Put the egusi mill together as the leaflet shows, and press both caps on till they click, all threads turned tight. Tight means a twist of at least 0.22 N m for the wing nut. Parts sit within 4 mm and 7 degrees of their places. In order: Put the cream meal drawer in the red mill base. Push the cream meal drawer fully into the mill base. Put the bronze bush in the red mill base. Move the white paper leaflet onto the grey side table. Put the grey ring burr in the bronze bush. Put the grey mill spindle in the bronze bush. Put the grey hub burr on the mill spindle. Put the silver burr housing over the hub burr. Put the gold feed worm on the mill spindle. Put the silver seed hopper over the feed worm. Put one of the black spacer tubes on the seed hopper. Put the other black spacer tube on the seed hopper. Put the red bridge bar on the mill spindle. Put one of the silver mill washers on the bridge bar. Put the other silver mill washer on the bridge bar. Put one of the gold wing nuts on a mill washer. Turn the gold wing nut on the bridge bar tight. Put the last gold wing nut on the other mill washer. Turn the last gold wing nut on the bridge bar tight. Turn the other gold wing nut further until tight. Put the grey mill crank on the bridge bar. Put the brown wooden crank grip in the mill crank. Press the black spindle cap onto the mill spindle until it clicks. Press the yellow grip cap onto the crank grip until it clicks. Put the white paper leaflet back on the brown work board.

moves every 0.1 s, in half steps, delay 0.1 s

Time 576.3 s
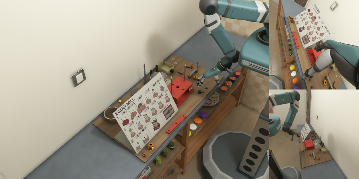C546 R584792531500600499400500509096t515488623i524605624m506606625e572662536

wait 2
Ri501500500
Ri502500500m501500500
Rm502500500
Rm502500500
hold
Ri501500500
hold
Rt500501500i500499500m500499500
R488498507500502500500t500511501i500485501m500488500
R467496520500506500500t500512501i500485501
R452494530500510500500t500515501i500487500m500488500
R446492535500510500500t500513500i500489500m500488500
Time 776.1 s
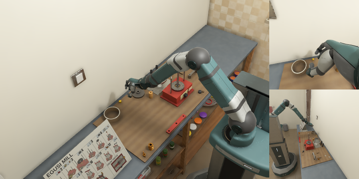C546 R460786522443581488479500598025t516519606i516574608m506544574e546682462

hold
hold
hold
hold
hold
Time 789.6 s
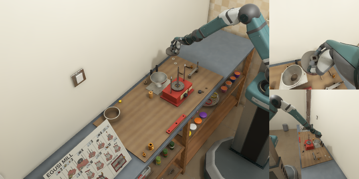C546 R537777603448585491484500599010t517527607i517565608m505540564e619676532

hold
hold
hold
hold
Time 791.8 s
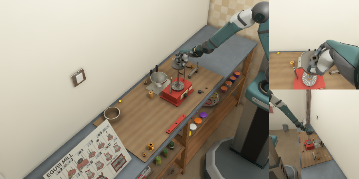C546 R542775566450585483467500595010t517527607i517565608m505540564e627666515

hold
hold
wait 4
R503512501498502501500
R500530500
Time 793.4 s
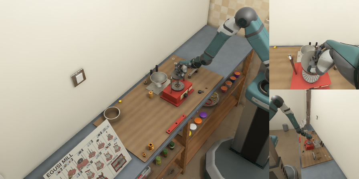C546 R542799566449584482468501595010t517527607i517565608m505540564e612678526

hold
hold
R502496499
R502498499
R502502499
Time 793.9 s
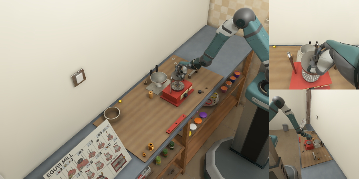C546 R542800566449584483468500595010t517527607i517565608m505540564e612678526

R502504499501502502500
R500506500
R500506500500500500500
R502506499
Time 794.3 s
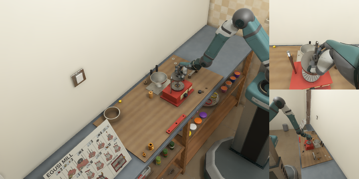C546 R542801566448584483469500595010t517527607i517565608m505540564e611679527

R502504499500500500500
R502506499
R500506500
hold
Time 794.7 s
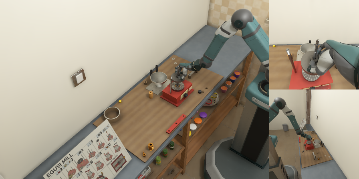C546 R542803566449584483469500595010t517527607i517565609m505540564e610680528

hold
hold
R501514502
R501534502
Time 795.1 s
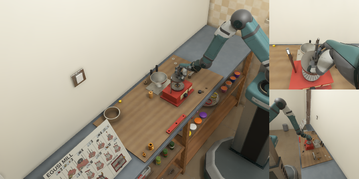C546 R542804566448584483469500595010t517527607i517565608m505540564e609681528

R502544499
R502542499
R502542499
R503540501
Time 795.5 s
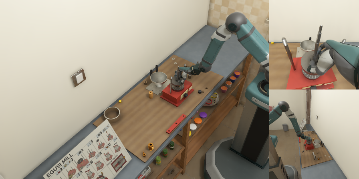C546 R542814566448584483469500595010t517527607i517565609m505540564e603689532

R503532501
R503522501
R502508499
R502500499
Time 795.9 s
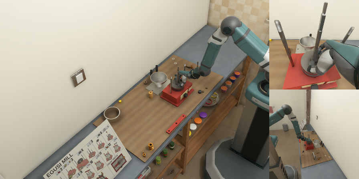C546 R542820566448584483469500595010t517527607i517565608m505540564e601693534

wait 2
R500500500t501508497i502491496
Rt499500500i500499500
Rt500498500i500502500
Rt499495500i499504500
Rt499493499i499508499m500501503
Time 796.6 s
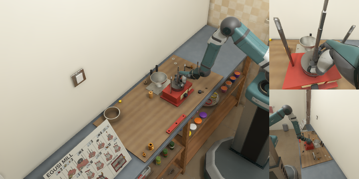C546 R542820566448584483469500595014t517525607i517567609m505540564e601693534

Rm501501505
Rt500499499i499503499m501502507
Rm501502506
Ri500499500m500502505
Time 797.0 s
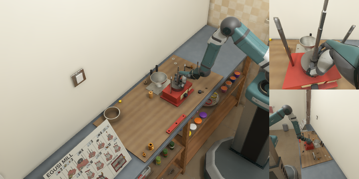C546 R542820566448584483469500595021t516521606i517573608m506542571e601693534

hold
Rm500501502
hold
hold
R500472500
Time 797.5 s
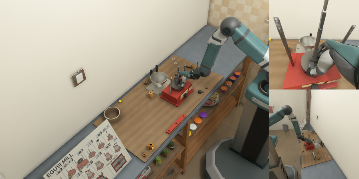C546 R542820566449584483469500595021t516522606i517572608m506543574e601693534

R500442500
R502416499
R503400497
R509392495
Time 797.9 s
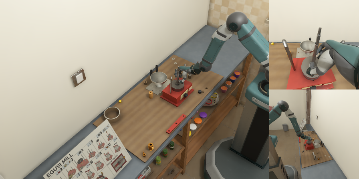C546 R542804566448584483469500595021t516522606i517572608m506543574e609681528

R519394487
R536408476500500500500
R550428467
R548454468500500500500
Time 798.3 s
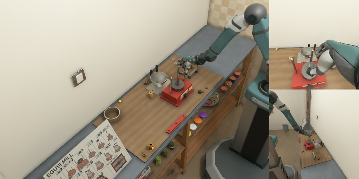C546 R549785562448584483469500595021t516522606i517572608m506543574e625667517

R537472474
R520488484
hold
hold
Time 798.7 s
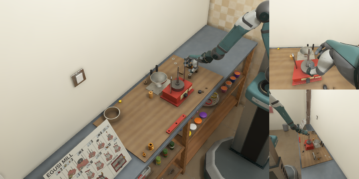C546 R555781558448584483469500595021t516522606i517572608m506543574e631664513

hold
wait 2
Rt500499502i500502501m500500501
Rt501490510i499515506m499505512
Rt501472514i501537506m498525533
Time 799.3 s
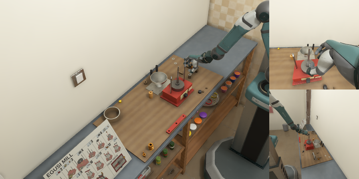C546 R554781558448584483469500595022t516521607i516573609m506543575e630664513

Rt500456507i503548500m498565538
Rt496454493i505541493m499578521
Rt495468487i504523492m500559503
Rt498485489m500528493
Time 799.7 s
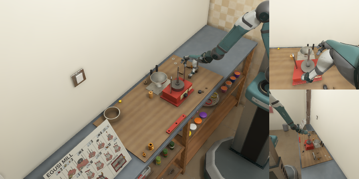C546 R554781558448584483469500595096t515474615i519624610m504611615e630664513

Rt501495495i501503498m500512495
Rt502498497
R488500507t501506506i501489509m500490509
R466500519502498499500t500512510i500488510m500488510
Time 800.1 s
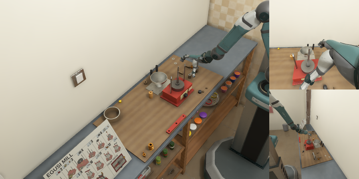C546 R554781558448584483469500595096t515464607i521629607m504630609e630664513

R445504524505490496500t500511509i500488509m500488509
R432508518513480489500t500508505i500495504
R436512500518470485500t500502501i500499500m500498500
R454512478524464483500t500507502i500492503m500495501
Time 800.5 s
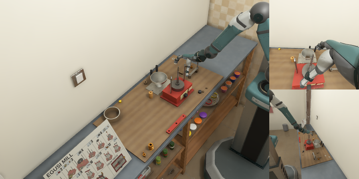C546 R541783562456589484456495590096t515477617i521617617m504616619e623668517

R467514463527458482500t500498498i500499501m500500501
R475516454531454480500t500499500m500501501
R475520449531452480500t500505502i500499501m500499501
R473520448531450480500t501520506i500488504m500492501
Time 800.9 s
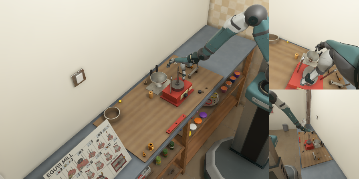C546 R536786555472596491432487572096t515477617i521615618m504616620e618670515

R472520446531450480500t500499499i500501499m500501499
R476520445531450480500i500505498
R476520445534448481500t500489496
R476520445534448483500
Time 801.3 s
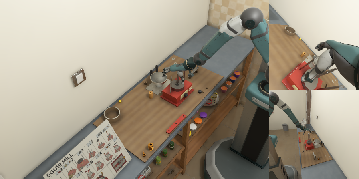C546 R531791543488599510407486533096t515479618i521615618m504616619e613672512

R477520447533450486500
R477520447533450486500
R477520449531452487500
R481520452528456490500
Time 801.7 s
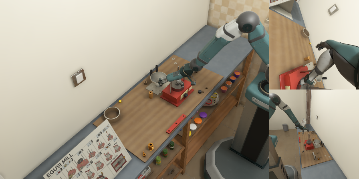C546 R527795535491596528400491499096t515478617i521616618m504616619e608674508

R486516460524464491500
R489510470517472494500
R493506481509484497500
R497502491504494499500
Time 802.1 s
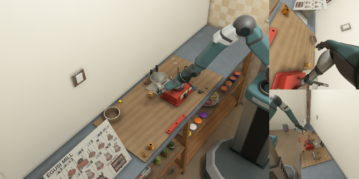C546 R524798528488591540403499474096t515478617i521616618m504616619e605676506

hold
hold
hold
B503500500
B512500500
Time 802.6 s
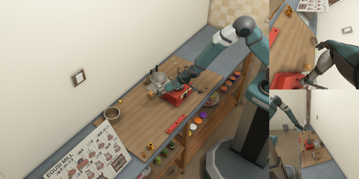C546 R524798527488591540404500473096t515478617i521616618m504616619e605676505

B525500500
B538500500
B548500499
B556500499
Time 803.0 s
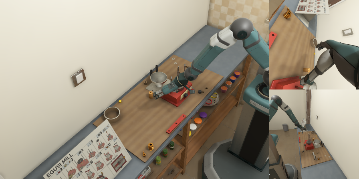C546 R516798518488591540404500473096t515478617i521616618m504616619e595676495

B562500499
B566500500
B566500500
B562500500
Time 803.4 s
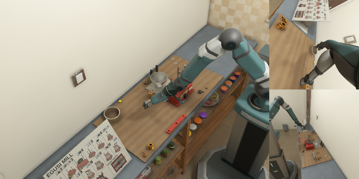C546 R495798497488591541404500473096t515478617i521616618m504616619e577676475

B556500500
B547500500
B537500500
B525500500
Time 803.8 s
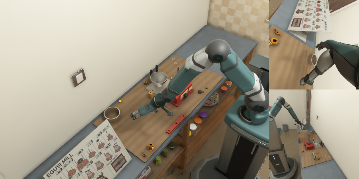C546 R481798482489591541404500473096t515478617i521616618m504616619e562676461

B512500499
B503500493
B499500480
R501500502 B499500463
